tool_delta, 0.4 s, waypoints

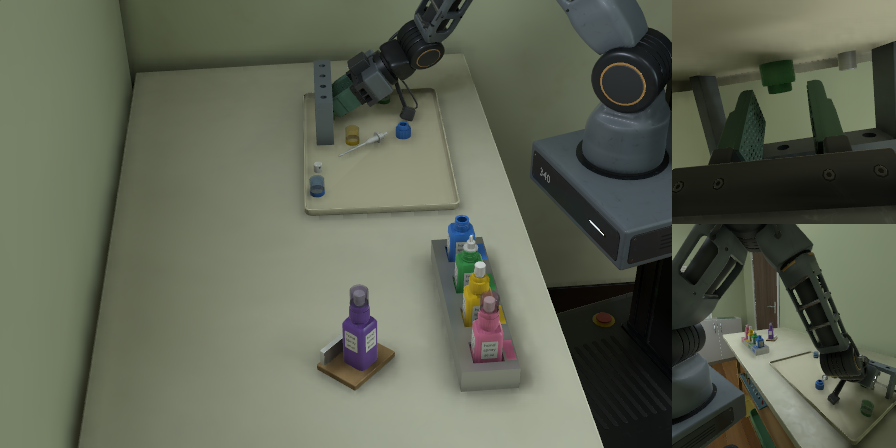R -29 1039 1838, -83 55 -10, 11 -1 -99, 38. Base. Camera 1082, -2 58 81, 100 3 0

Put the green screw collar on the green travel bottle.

R501497524500500500500 B500500500
